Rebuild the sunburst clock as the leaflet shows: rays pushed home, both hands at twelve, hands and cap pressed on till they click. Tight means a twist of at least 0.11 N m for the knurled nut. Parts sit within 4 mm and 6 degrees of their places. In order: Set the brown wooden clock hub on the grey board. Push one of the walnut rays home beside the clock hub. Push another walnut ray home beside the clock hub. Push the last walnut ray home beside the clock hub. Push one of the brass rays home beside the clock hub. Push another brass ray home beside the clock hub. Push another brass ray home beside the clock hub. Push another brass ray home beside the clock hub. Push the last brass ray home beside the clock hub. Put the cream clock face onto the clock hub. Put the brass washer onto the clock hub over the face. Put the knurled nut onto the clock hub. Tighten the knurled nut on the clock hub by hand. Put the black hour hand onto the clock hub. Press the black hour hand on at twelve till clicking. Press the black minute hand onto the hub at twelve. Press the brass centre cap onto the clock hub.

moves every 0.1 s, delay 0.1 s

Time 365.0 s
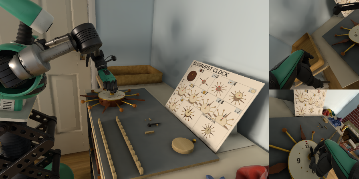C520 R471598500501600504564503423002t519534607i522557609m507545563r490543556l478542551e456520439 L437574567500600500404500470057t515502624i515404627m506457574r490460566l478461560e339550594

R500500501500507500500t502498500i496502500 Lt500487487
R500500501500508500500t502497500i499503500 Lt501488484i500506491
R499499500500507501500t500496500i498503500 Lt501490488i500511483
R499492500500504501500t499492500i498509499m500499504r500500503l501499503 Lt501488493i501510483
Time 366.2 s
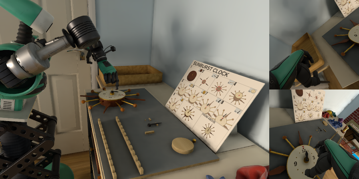C520 R473585500504599514571507429060t517496625i515597626m506543574r490541565l478540558e455514432 L437574567500600500404500470016t517476606i517433608m506457574r490460566l478461560e339550594

R505496494511471493500e503498454 L501500498t500495499i501505498m500500498r500500498l501499498
R505498494511471493500e502502451 L505501493499498500500t500501500i500501500m499500500r500500501l501500500
R506499494512471493500l500500501e500506448 L512502486497496499500t500497499i500502499m500500499r500500499l501500499
R506500493512471494500r500499500 L521504477496493498500t500500501i499497501m500500501r500500501l500500501
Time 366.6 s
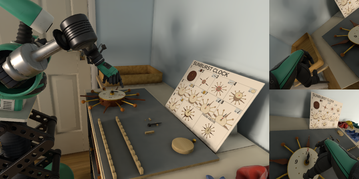C520 R475584498505595531594506465070t515488623i516603625m507543574r490541566l479540559e456513414 L439574565500600499405500469012t517474606i518436607m506457573r490460565l479461559e340549594

R507500493512471495500 L528505470495491496500
R508501493513471499500 L532506465494490496500l500500501
R508503494513471503500e491526447 L532506463493490496500
R509505494513471505500e489524456 L532506463493490495500
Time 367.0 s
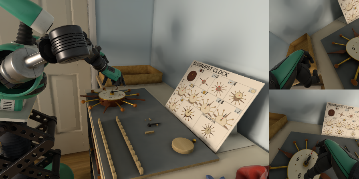C520 R477584497494588547600504507071t515488623i516603624m507543574r490540566l479540560e455520392 L450577552505599491410501457013t517473607i517433608m506457574r490460566l479461560e353541596

R509505495513472506500 L531507464493490495500
R508505495512474506500 L526508467493491496500e543482491
R508504496511477505500 L521507469494492496500e536485491
R508503498510478504500e502533490 L516507472495492496500
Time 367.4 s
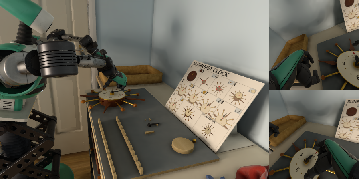C520 R478585495468578553589506545071t515488623i516603624m507543574r490540566l479540560e451528378 L461580537511598483416500446013t517473607i517433608m506457574r490460566l479461560e372533594

R507504499510478504500e506544495 L513508473495493496500
R506506499510478504500e506547498 L512509472496493497500
R504507499509483503500 L510510471496494496500
R500511501506489502500 L508512469496494496500
